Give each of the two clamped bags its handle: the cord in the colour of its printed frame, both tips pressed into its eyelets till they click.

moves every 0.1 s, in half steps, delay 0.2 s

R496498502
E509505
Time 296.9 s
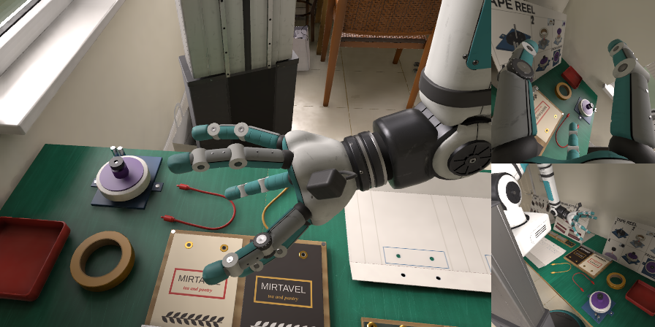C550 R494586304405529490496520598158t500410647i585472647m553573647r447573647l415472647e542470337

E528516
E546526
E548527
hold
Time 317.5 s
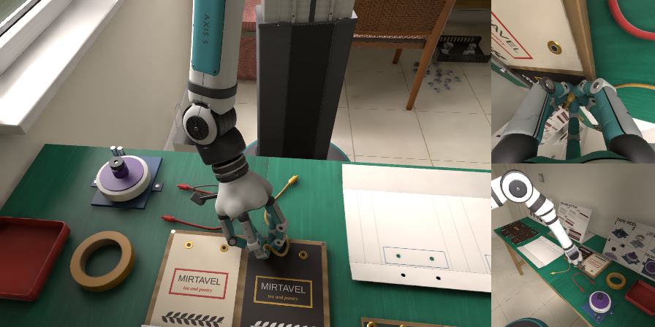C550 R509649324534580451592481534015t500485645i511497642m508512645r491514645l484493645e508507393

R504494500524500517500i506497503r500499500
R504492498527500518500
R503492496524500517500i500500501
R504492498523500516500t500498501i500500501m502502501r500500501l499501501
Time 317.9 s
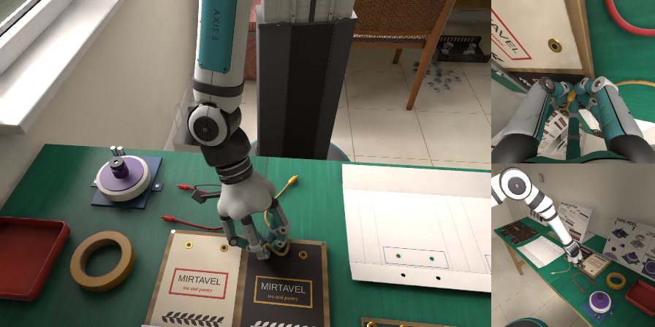C550 R510649324527588461594485531015t500485645i516495644m508512645r491514645l484493645e514503391

R504492498523500516500i500500501r499501501
R502494499523500516500t500497501i501500502m502502501r498501502
R499496498517500512500l499501501
R501496502508500507500m501501500
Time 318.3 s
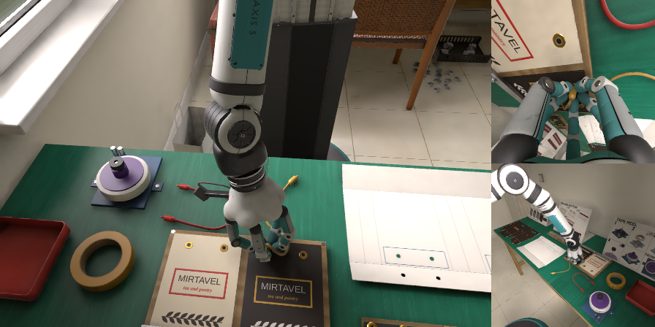C550 R510648324516596477595491529017t500483646i517494645m509514646r491514645l484494646e520502389

hold
hold
Rt500503500i497501500m498497500r502497500l503501500
Rt500505500i496501500r503496500l504501500
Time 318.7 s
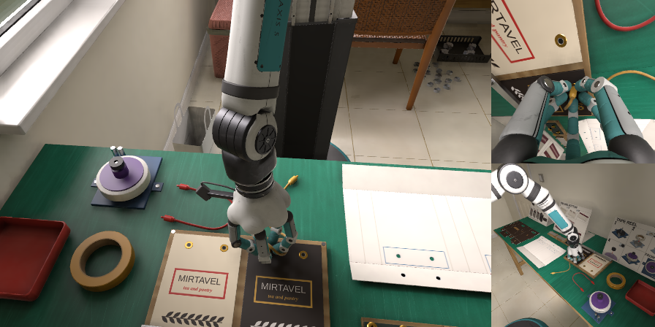C550 R510648324512598483595494529020t500482646i517494646m510515646r489515647l483494646e521502388

Ri496501500m498496500r503496500l505501500
Rt500505500i495501500m498496500r503495500l505501500
Rt500505500i495502500m497496500r503495500l505502500
Rt500501500i495502500m497496500r502497499l505502500
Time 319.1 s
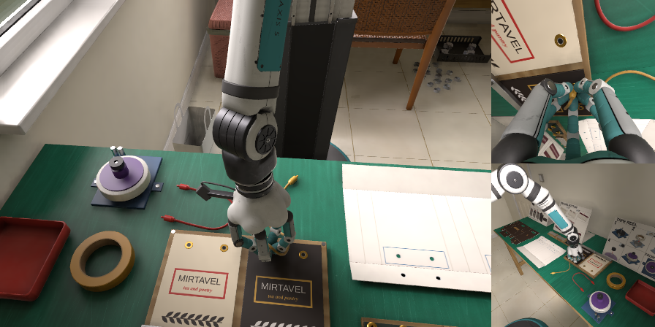C550 R510648323512598483595494529011t500487647i514495647m508511646r492511647l487495647e521502388

Rt500505497i493502496m496495496r505493495l507503496
Rt500515490i479507485m487482485r514481484l521507485
Rt500525482i468510472m480473472r521471471l533511471
Rt500527480i465511468m479471469r522469467l535511467
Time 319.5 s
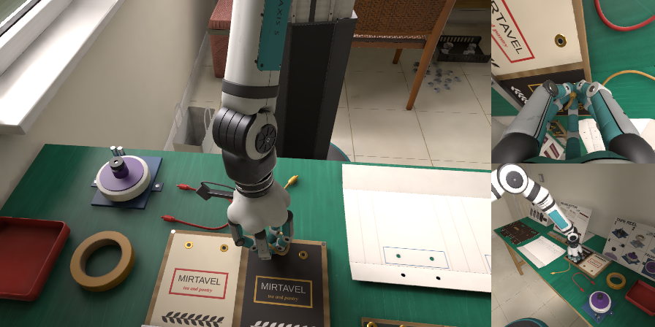C550 R510648324512598483595493529007t500488646i511496647m507509646r493510647l489496647e521502388

R500500500t500526481i466511469
R500504500t500521486i472509477m483477477r518475476l528509477
R500510500t500519487i474509479m484478479r517476478l527508479
R500514500t500522485i471510475m482475476r519473474l530509475
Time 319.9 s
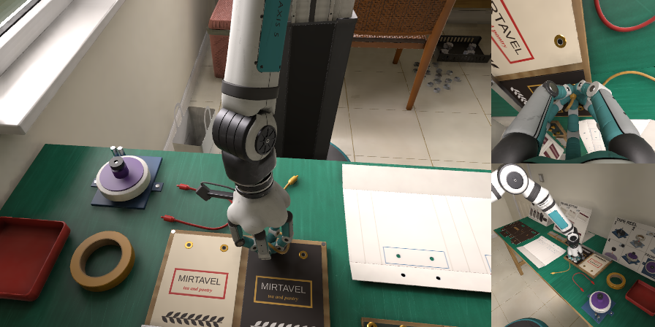C550 R509648324512598483595494529005t500489646i510497646m507509646r494509646l490497646e521502388

R503516501t500524482i468510471m480473472r520471470l533510471
R503518501t500525481i467511470m479472470r521470468l534510469
hold
Ri467511470l534511469
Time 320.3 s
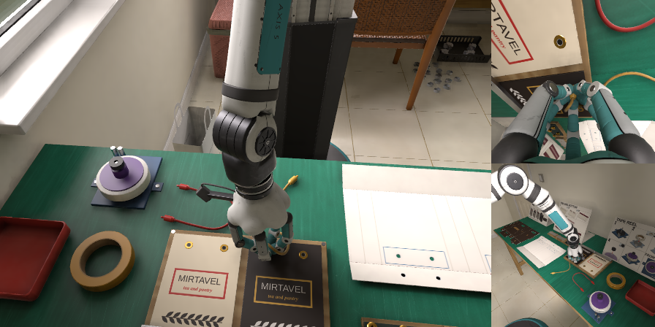C550 R510650323512598483595494529005t500490645i510497645m506509645r494509646l490497646e521504388

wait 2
R501504502
R501500502
R501498502
R501496502
hold
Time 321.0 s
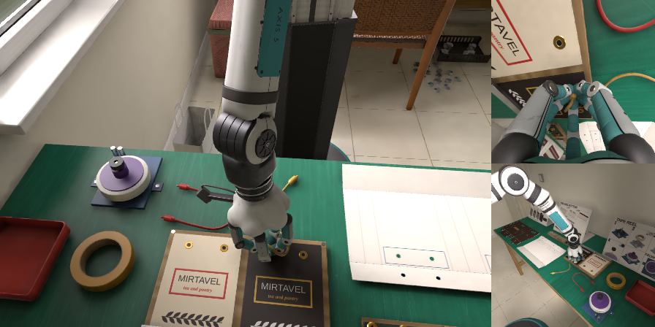C550 R509650323512598483595493529005t500490645i510497645m506509645r494509646l490497646e521503388

Rt500520486i472509478m483476478r518474476l529509477
Rt500518488i475508481m485479481r516477479l525508480
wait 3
R500506500
R502514499
